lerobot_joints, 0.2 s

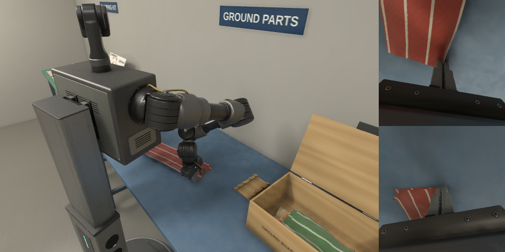R joints 74 16 -132 132 -71 -55 118, 313 -195 17, 26 0 -97, -97 0 -26, 2. L joints 73 20 -131 133 -71 -57 -66, 312 215 18, 26 0 -96, -96 0 -26, 2. Torso joints 863. Base. Camera -370 -711 803, 68 54 -49, 62 -79 -1
{"right_j1.pos": 74.3, "right_j2.pos": 15.9, "right_j3.pos": -132.1, "right_j4.pos": 131.6, "right_j5.pos": -71.0, "right_j6.pos": -54.9, "right_j7.pos": 117.6, "right_grip.pos": 2, "left_j1.pos": 73.4, "left_j2.pos": 20.3, "left_j3.pos": -131.4, "left_j4.pos": 132.6, "left_j5.pos": -71.0, "left_j6.pos": -56.9, "left_j7.pos": -65.8, "left_grip.pos": 2, "t1.pos": 863.3, "forward.pos": 0.0, "left.pos": 0.0, "turn_left.pos": 0.0}

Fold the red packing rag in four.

{"right_j1.pos": 73.8, "right_j2.pos": 15.1, "right_j3.pos": -132.7, "right_j4.pos": 131.8, "right_j5.pos": -71.8, "right_j6.pos": -55.5, "right_j7.pos": 119.3, "right_grip.pos": 0, "left_j1.pos": 72.9, "left_j2.pos": 19.6, "left_j3.pos": -132.1, "left_j4.pos": 132.8, "left_j5.pos": -71.8, "left_j6.pos": -57.6, "left_j7.pos": -64.1, "left_grip.pos": 0, "t1.pos": 863.3, "forward.pos": 0.0, "left.pos": 0.0, "turn_left.pos": 0.0}
